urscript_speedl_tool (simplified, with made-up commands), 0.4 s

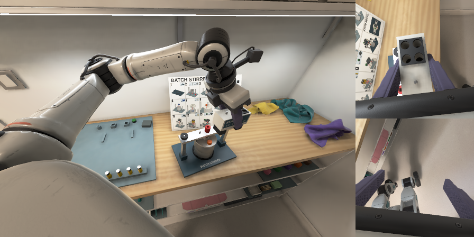R 393 229 6, 0 100 0, 53 0 -85, 128. L 193 272 320, 47 86 18, 35 1 -94, 50. Base. Head 33 40. Camera 1358, 0 64 77, 100 0 0

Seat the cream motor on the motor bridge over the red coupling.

right: speedl(in_tool([0.000, 0.000, 0.000, 0.00, 0.00, 0.00]), a=5)
right: rq_move(0)
left: speedl(in_tool([-0.037, -0.034, -0.001, 0.00, 0.00, 0.00]), a=5)
left: rq_move(176)
set_base([0.000, 0.000, 0.000])
set_head([0.00, 0.00])
